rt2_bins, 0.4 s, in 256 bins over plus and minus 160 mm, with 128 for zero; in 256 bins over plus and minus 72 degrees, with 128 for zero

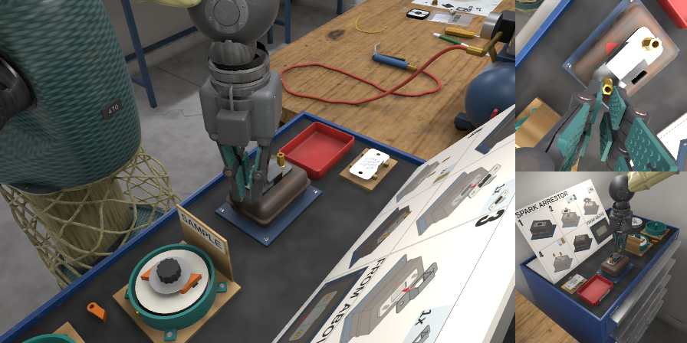R 696 -204 92, 0 -1 -100, 97 26 0, 10. Camera 894 -517 438, -38 64 -67, 88 46 -5

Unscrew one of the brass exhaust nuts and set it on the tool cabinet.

0 124 126 128 128 128 110 198
